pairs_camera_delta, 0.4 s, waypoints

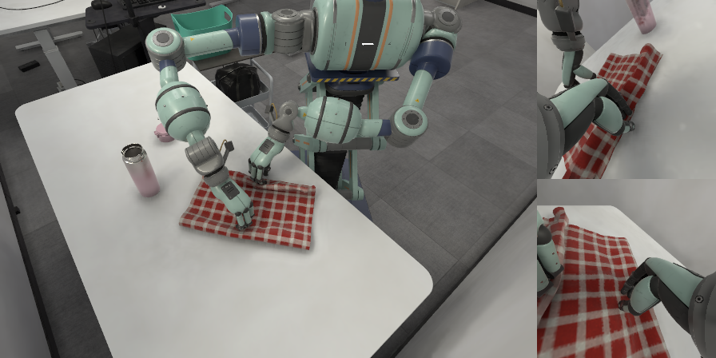R -75 106 856, 1 65 76, 72 52 -46, 13, tips 15 33 124, 21 60 126, 4 61 125, -13 61 122. L -20 -13 956, 4 66 75, 72 -54 44, 12, tips 15 -33 125, 21 -61 125, 4 -61 125, -12 -61 122. Camera 740, 2 -64 -77

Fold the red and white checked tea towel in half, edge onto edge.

R: position x=-1 y=+2 z=+1 rotation rx=-0.1 ry=+0.0 rz=+0.0 grip=-1 thumb thumb_x=-2 thumb_y=+0 thumb_z=+0 index index_x=+0 index_y=+0 index_z=+0 middle middle_x=+0 middle_y=+0 middle_z=+1 ring ring_x=+0 ring_y=+0 ring_z=+0 | L: position x=+0 y=+1 z=+1 rotation rx=+0.1 ry=+0.2 rz=-0.2 grip=+1 thumb thumb_x=+0 thumb_y=+0 thumb_z=+0 index index_x=+0 index_y=-1 index_z=+1 middle middle_x=+0 middle_y=+0 middle_z=+0 ring ring_x=+0 ring_y=-1 ring_z=+0
